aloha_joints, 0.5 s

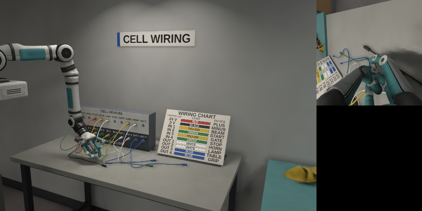R joints 20 79 99 80 -44 -147, 420 -319 51, -10 -70 -71, 66 49 -57, 21, tips 0 28 98, 13 -4 147, -7 -11 122, -8 11 146, -26 -8 109. Torso joints 953. Base. Camera -724 -1243 643, 89 42 -20, 43 -90 1
[0.357, 1.371, 1.730, 1.392, -0.777, -2.569, 0.13, 0.000, 0.028, 0.098, 0.013, -0.004, 0.147, -0.007, -0.011, 0.122, -0.008, 0.011, 0.146, -0.026, -0.008, 0.109, 0.953, 0.000, 0.000, 0.000]

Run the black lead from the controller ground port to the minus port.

[0.443, 1.465, 1.665, 1.248, -0.781, -2.532, 0.14, 0.000, 0.028, 0.100, 0.013, -0.004, 0.146, -0.009, -0.013, 0.118, -0.008, 0.011, 0.146, -0.026, -0.008, 0.108, 0.953, 0.000, 0.000, 0.000]
